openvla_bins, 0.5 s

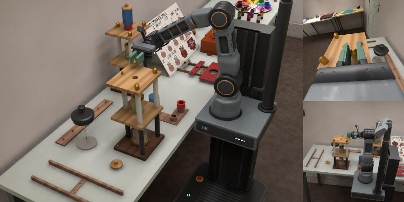R -71 -177 1632, -48 57 -67, -88 -26 40, 19. Base. Camera 2006, -3 -82 -57

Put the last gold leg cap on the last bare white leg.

130 129 131 120 132 130 0 128 128 128
